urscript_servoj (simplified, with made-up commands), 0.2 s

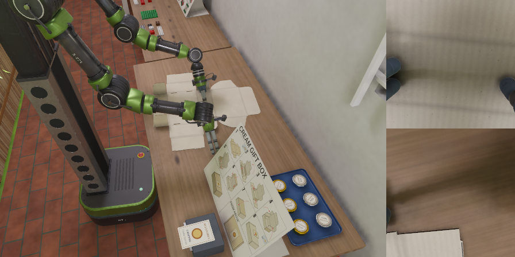R joints 11 15 65 37 -78 68, 579 -265 44, 20 -10 -97, -2 -99 10, 126, tips 0 -72 147, 12 74 147, -12 74 147. L joints -12 21 51 42 -62 81, 586 49 19, 16 2 -99, -1 -100 -2, 101, tips 0 59 145, 12 -57 147, -12 -59 146. Torso joints 757. Base. Camera 427 -1092 1052, 5 67 -74, 99 -12 -4
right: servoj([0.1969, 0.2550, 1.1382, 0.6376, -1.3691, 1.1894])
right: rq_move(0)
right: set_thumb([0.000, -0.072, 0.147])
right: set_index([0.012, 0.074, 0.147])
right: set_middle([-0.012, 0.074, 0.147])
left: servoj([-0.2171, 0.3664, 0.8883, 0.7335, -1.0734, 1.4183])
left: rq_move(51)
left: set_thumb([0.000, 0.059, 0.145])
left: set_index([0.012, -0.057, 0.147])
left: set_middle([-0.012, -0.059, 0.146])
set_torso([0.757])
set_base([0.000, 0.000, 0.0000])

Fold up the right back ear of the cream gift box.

right: servoj([0.2643, 0.2940, 1.0571, 0.8336, -1.4507, 1.1083])
right: rq_move(1)
right: set_thumb([0.000, -0.082, 0.142])
left: servoj([-0.2085, 0.3772, 0.8329, 0.7705, -1.0479, 1.3606])
left: rq_move(82)
left: set_index([0.012, -0.058, 0.147])
left: set_middle([-0.012, -0.051, 0.148])
set_torso([0.756])
set_base([0.000, 0.000, 0.0004])
